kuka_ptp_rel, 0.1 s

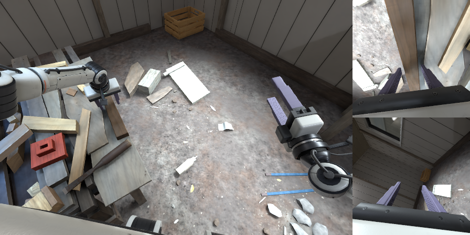R joints 71 62 -114 121 -50 -60 17, 558 -212 692, 97 23 0, 7 -27 -96, 75. L joints 74 34 -109 45 81 -49 61, 636 426 436, 26 21 -94, -63 78 0, 68. Torso joints 80. Base. Head 10 52. Camera 144 13 1042, 61 11 -79, 17 -99 0

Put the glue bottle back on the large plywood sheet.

L: GRIP(68.1)
